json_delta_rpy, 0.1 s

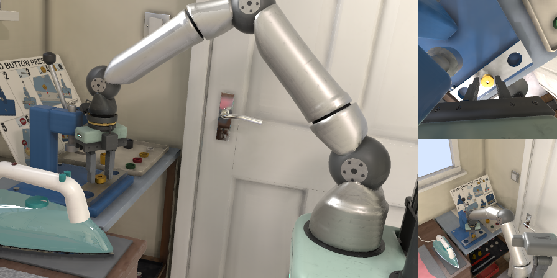R 606 -33 54, 0 0 -100, -54 -84 0, 36. Base. Camera 193 852 445, 17 -95 -28, -97 -21 11

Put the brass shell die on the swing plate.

{"arm": {"rotation": {"roll": 0.0, "pitch": 0.0, "yaw": 11.1}}}
